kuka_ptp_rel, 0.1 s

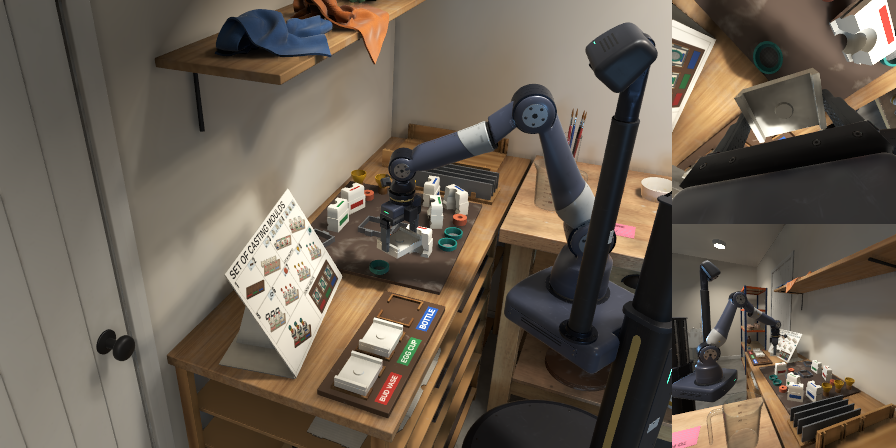R joints -45 34 79 -1 66 38, 397 340 137, 1 -1 -100, 14 -99 1, 98. Torso joints 511. Base. Camera -743 1324 1050, 72 -49 -50, -57 -82 -1

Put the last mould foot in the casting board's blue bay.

PTP_REL {A1 -3.22, A2 0.49, A3 0.31, A4 0.07, A5 -0.56, A6 -0.88}
GRIP(88.2)
